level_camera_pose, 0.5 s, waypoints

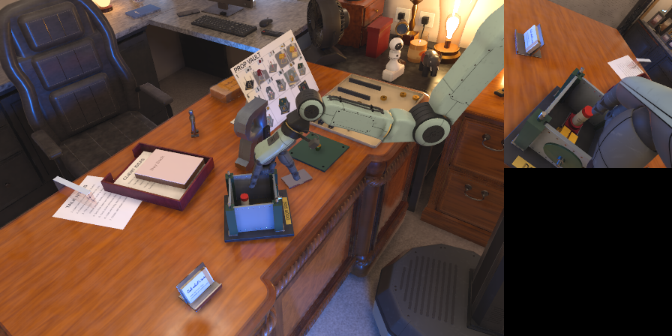R -1 832 915, 5 100 0, -99 5 -11, 82, tips 19 -13 147, 20 125 148, 8 52 90, -13 48 79. Base. Camera 983, -5 65 76, 100 8 0
R500708479505600500401505489082t500500500i500500500m500500500r500500500 B500500500

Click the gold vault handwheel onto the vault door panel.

R512698491504600499401504510077t500504501i500495502m500500501
